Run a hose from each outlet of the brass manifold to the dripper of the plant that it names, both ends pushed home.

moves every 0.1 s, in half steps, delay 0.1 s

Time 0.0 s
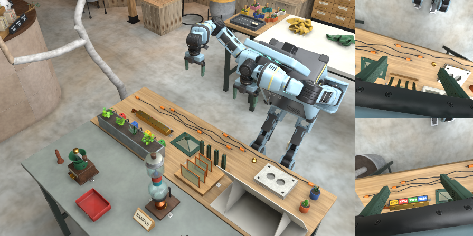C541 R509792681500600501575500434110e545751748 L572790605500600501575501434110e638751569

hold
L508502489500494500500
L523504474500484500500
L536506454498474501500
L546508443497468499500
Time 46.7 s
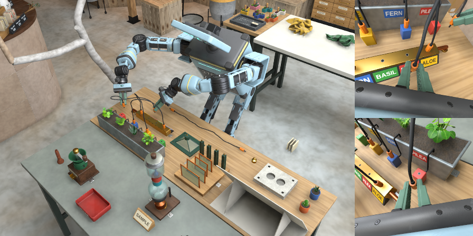C541 R395840669504567426400500494014e418793782 L444840656429567478470500595015e541776626

hold
hold
hold
hold
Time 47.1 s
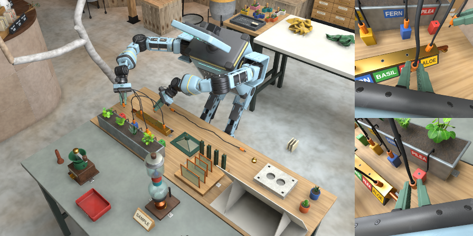C541 R395840669504567426400500494014e418793782 L444840656429567478470500595015e541776626

hold
hold
hold
hold
R494502478 L482502484498500501500
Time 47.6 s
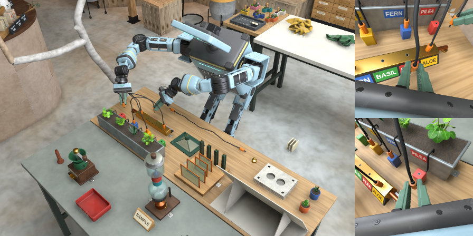C541 R395839669504567426400500494014e418793782 L444840656429567478470500595015e541776626

R488506457499500498500 L464504471499500503500
R484510448 L457506465499500503500
R486510456 L461506470
R491508471 L474504483
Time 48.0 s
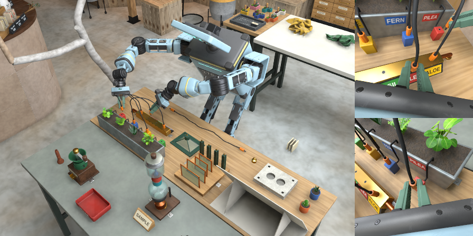C541 R393841662505567426400501494014e417794775 L438840651429566477470500595015e540779627

R496508486 L489506492498500501500
R497510495 L496508497
R499512498 L499512498
R500512500 L500514500e497500504
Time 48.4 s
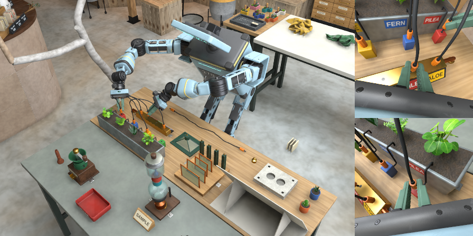C541 R392843658505567426400500494014e416795770 L435842648428566477470501595015e539781628

R501514502 L500514500e495500504
R501516502502500499500e499498494 L501514502e496504500
R501522502 L501520502503500496500e496510502
R499532503506500499500 L501528502504500494500e495514503
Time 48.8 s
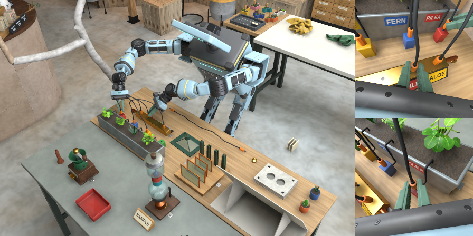C541 R392845658505566425400501494014e416796770 L435844648428565476470501595015e538781628

R499542503509500500500 L502536504503500492500
R499546503 L504538503503502492500
R500556504511498499500 L504546503504502489500
R498562505513498499500 L504552503
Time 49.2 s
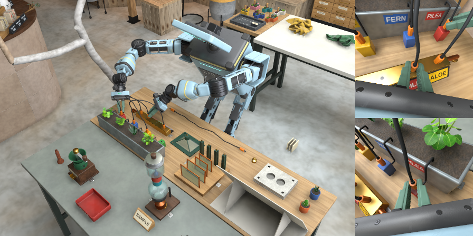C541 R392846658503566425400499495014e416796769 L435846648428565476470501595015e538783628

R498566505514500498500 L504554505505500487500
R498560505514500498500 L504550503
R498558505 L504546503
R497540504510498498500 L502532504505500491500
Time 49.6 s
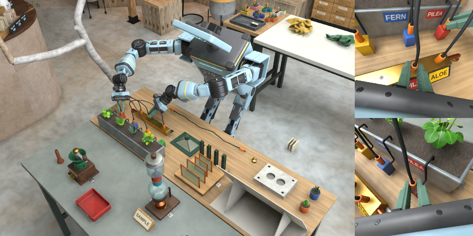C541 R392847658503566425400499495014e416797769 L435847648428565476470501595015e537784628

R499524503505498497500 L501516502502500495500
R498510501504500498500 L499506503501500497500
R500502500501500497500 L499498503500500500500
R500500500499500498500 L498496501501500502500e499490503
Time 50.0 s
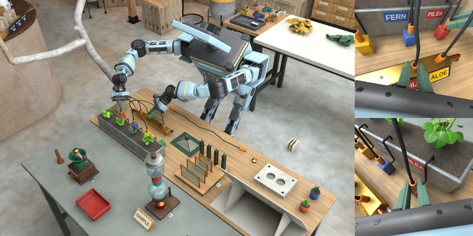C541 R392847658504566425400500494014e416797770 L435847648428565476470501595015e538784628

Le501490502
hold
hold
R500500500500500500514 L500498500500502500514
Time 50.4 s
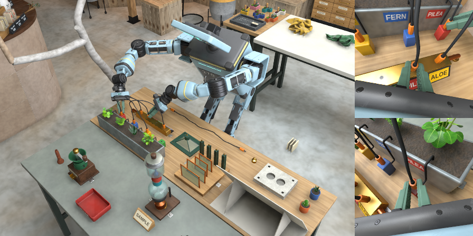C541 R392847658505566425400501494014e416797770 L435847648428565476470501595015e538783628

hold
L501502497
R499498503 L504500500
R500484518503498501500 L520486504498502496500
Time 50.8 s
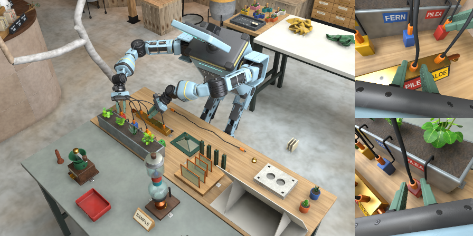C541 R392847658505566425400501494028e416797770 L435846648428565477470501596029e538783628

R500466538508498503500 L539466508498504492500
R507454548512496506500 L559456503497506488500
R519454544517494508500 L574454494497508484500
R534462530519492509500 L581462475494510478500e555436476
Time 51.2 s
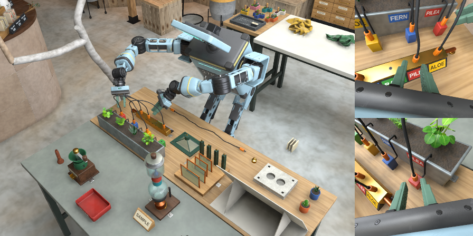C541 R392841664504570429400499493028e417793775 L442840649431569478473504596029e543776625

R547472515522490509500e503468501 L585470460494512474500e563440475
R554478508525490510500 L588476452493514472500e569448474
R557476504525490510500 L589474449493514472500
R557478504525490510500 L589476449493514472500
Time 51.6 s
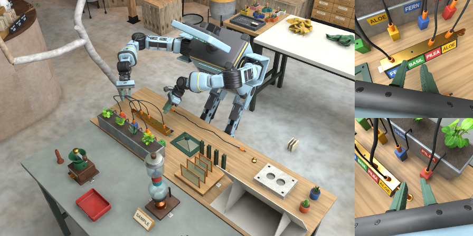C541 R403833669503582443402493484028e417787776 L463832641443580481485513598029e556763620

R557478504523490511500 L586476448493512472500
R557478504523490511500 L588478447493512472500
R557478504525490510500 L589476449493514472500
R557478504525492510500 L587476450494514474500e569498478
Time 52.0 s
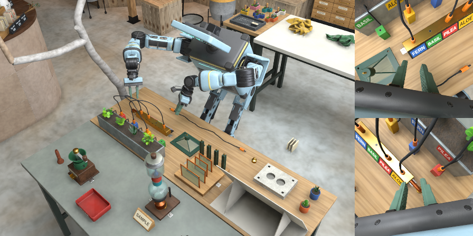C541 R415828670499591458404488475028e418781771 L482827631458589482497519598029e572758615

R557478504525492510500 L586476448493514475500e566506480
R557480504525490510500e508460456 L586478448492514473500e561514480
R559484503525490510500e511460453 L587480450493512472500e558518482
R557494504526490512500e513462448 L589492449493512470500
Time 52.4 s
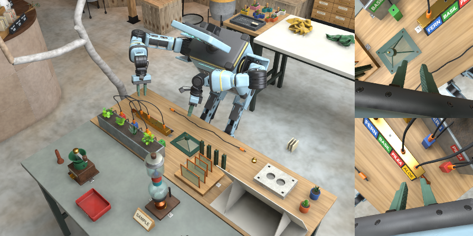C541 R427824671494596474407485466028e419774763 L500822620473594481512523597029e586758610

R557506504526490512500 L588504447493514470500
R557514504526488512500 L587514450493516470500e544518490
R557522504527488511500 L587522450493516470500e541530488
R557526504527490511500 L587526450492514468500e541526489
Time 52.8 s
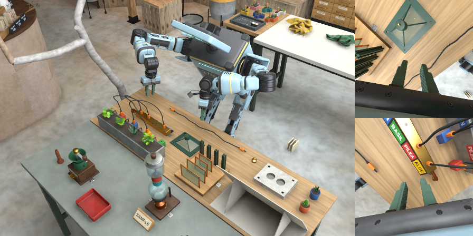C541 R440825672486599492412484456028e422767751 L520823610492597478527523593029e598762608

R557526504527490511500 L587524450492514468500e539518495
R555524505527490511500 L587524450492516468500e541512498
R555526505527490511500 L587524450491516471500e540512501
R556524502526488512500 L587524450491514471500e538512502
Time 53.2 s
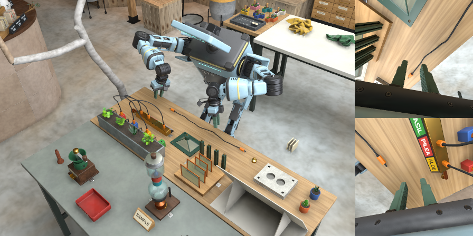C541 R450830673479597509416486448028e427764736 L536828601509596473541521589029e607766607

R557524504527488514500 L587524450493514470500
R557526504528490513500 L587522450492516468500
R557528504527490511500 L586524453492516468500
R550530503527488511500 L577528457492516468500e532534498
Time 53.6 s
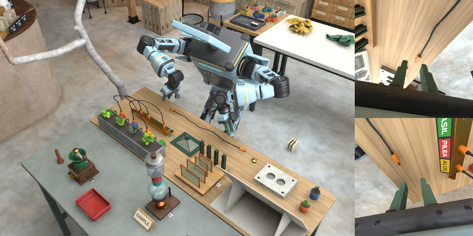C541 R464836674466590528423490437028e436763719 L557834589528589465557514581029e616770607

R541534503527488511500 L564534463493516470500
R528542502527490511500 L544544475493516470500
R516548501526490512500e546522447 L523546487492514473500
R504540500518492509500e541510461 L507538497494510478500
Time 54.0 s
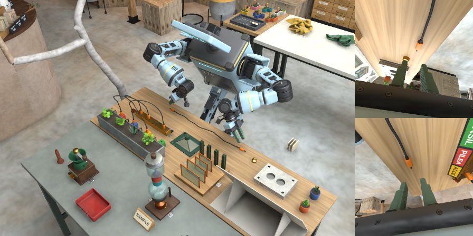C541 R472842675457581540428496431028e446768704 L569841582541581458567506574029e620776606

R502526499512496506500e530504475 L500526500496508486500
R500512500505498502500e513502490 L499514503
Re505502496 L498504501499500498500
L500500500
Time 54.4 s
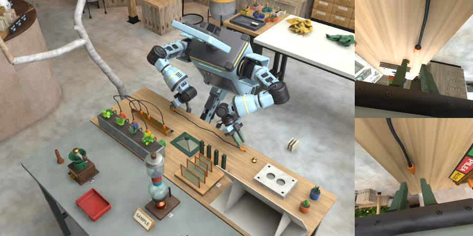C541 R472849675451574546431500427028e453770698 L570847582547575452571500570029e615777605

L500500500500500500500
R500504500 L500504500
R499516503 L503516501500498500500
R495530504500502500500 L503530501500496500500
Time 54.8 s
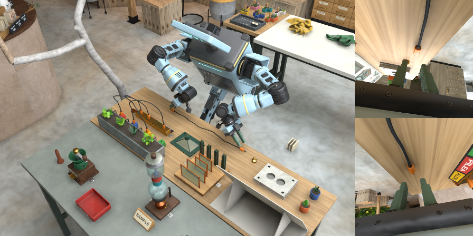C541 R472849675452575546431500427028e453770698 L570848582547574452571500570029e615777605

R495536504 L503538501500496500500
R497536504 L503536501500496500500
R499530503 L503530501
R500524500 L500522500
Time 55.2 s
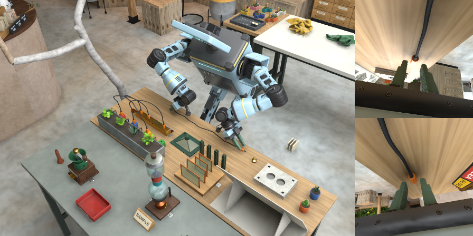C541 R471857676452574546431500428028e452774697 L571855582549574454569500573029e613781604

R500516500 L500516500
R500510500 L500510500
hold
hold
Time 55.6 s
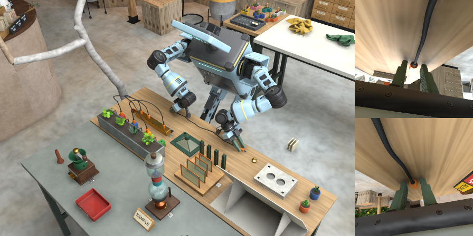C541 R471859676452574546431500428028e452777697 L571858582549574454569500573029e612783603

hold
R500504500500500500472 L500502500500500500472
hold
hold
hold
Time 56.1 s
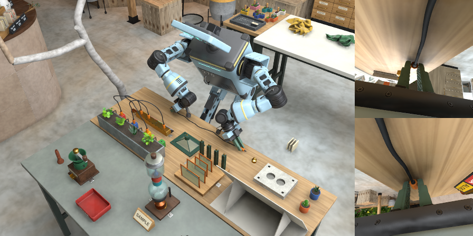C541 R472859676452574547431500428015e452777696 L571858582549574454569500573015e612783603

R498490496496502500500 L496486500502498504500
R505464491490506498500 L491462504504496509500
R509436487482510495500e488450526 L481436511506494517500
R508420485475512494500e484438536 L467422515508492523500
